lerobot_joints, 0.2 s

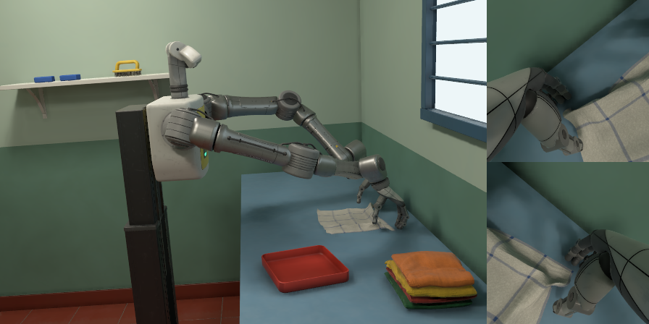R joints 70 15 -78 51 59 -59 55, 788 -21 830, -25 -1 -97, 97 5 -25, 74, tips 11 6 134, 25 96 135, 7 96 135, -11 96 132. L joints 85 36 -120 68 84 -31 62, 785 215 832, -24 0 -97, -97 2 24, 73, tips 11 -6 134, 25 -95 136, 6 -96 135, -12 -96 131. Torso joints 767. Base. Camera 312 -1725 1482, -2 98 -22, 100 1 -7
{"right_j1.pos": 70.2, "right_j2.pos": 14.9, "right_j3.pos": -78.3, "right_j4.pos": 50.9, "right_j5.pos": 58.6, "right_j6.pos": -58.6, "right_j7.pos": 54.9, "right_grip.pos": 71, "right_thumb_x.pos": 11.3, "right_thumb_y.pos": 5.9, "right_thumb_z.pos": 133.8, "right_index_x.pos": 24.5, "right_index_y.pos": 95.9, "right_index_z.pos": 135.2, "right_middle_x.pos": 7.0, "right_middle_y.pos": 95.7, "right_middle_z.pos": 135.4, "right_ring_x.pos": -11.4, "right_ring_y.pos": 96.0, "right_ring_z.pos": 131.5, "left_j1.pos": 84.9, "left_j2.pos": 35.5, "left_j3.pos": -120.3, "left_j4.pos": 68.4, "left_j5.pos": 84.3, "left_j6.pos": -31.0, "left_j7.pos": 61.6, "left_grip.pos": 71, "left_thumb_x.pos": 11.3, "left_thumb_y.pos": -6.0, "left_thumb_z.pos": 134.1, "left_index_x.pos": 25.1, "left_index_y.pos": -95.2, "left_index_z.pos": 135.6, "left_middle_x.pos": 6.5, "left_middle_y.pos": -95.8, "left_middle_z.pos": 135.2, "left_ring_x.pos": -11.6, "left_ring_y.pos": -96.2, "left_ring_z.pos": 131.4, "t1.pos": 767.2, "forward.pos": 0.0, "left.pos": 0.0, "turn_left.pos": 0.0}

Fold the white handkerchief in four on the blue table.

{"right_j1.pos": 70.4, "right_j2.pos": 14.5, "right_j3.pos": -78.2, "right_j4.pos": 49.9, "right_j5.pos": 58.9, "right_j6.pos": -58.4, "right_j7.pos": 54.3, "right_grip.pos": 71, "right_thumb_x.pos": 11.0, "right_thumb_y.pos": 6.0, "right_thumb_z.pos": 133.8, "right_index_x.pos": 24.5, "right_index_y.pos": 96.0, "right_index_z.pos": 135.2, "right_middle_x.pos": 6.9, "right_middle_y.pos": 96.0, "right_middle_z.pos": 135.1, "right_ring_x.pos": -11.4, "right_ring_y.pos": 95.8, "right_ring_z.pos": 131.5, "left_j1.pos": 84.8, "left_j2.pos": 35.4, "left_j3.pos": -120.0, "left_j4.pos": 67.8, "left_j5.pos": 84.9, "left_j6.pos": -31.1, "left_j7.pos": 60.7, "left_grip.pos": 71, "left_thumb_x.pos": 10.9, "left_thumb_y.pos": -6.1, "left_thumb_z.pos": 134.1, "left_index_x.pos": 24.9, "left_index_y.pos": -94.9, "left_index_z.pos": 135.4, "left_middle_x.pos": 6.5, "left_middle_y.pos": -95.9, "left_middle_z.pos": 135.2, "left_ring_x.pos": -11.6, "left_ring_y.pos": -96.3, "left_ring_z.pos": 131.4, "t1.pos": 767.2, "forward.pos": 0.0, "left.pos": -0.1, "turn_left.pos": 0.0}
